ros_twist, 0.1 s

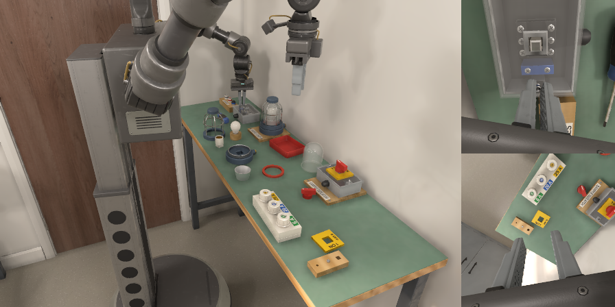R 421 -309 1299, 0 0 -100, 48 88 0, 32. L 435 571 914, 0 0 -100, -100 4 0, 7. Base. Camera 151 -1085 1585, 11 86 -50, 99 -14 -2

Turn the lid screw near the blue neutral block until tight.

right_twist: {linear: {x: 0.000, y: 0.000, z: 0.000}, angular: {x: 0.00, y: 0.00, z: 0.00}}
right_gripper: {position: 0.032}
left_twist: {linear: {x: 0.000, y: 0.000, z: 0.000}, angular: {x: 0.00, y: 0.00, z: 0.00}}
left_gripper: {position: 0.022}
cmd_vel: {linear: {x: 0.000, y: 0.000}, angular: {z: 0.00}}
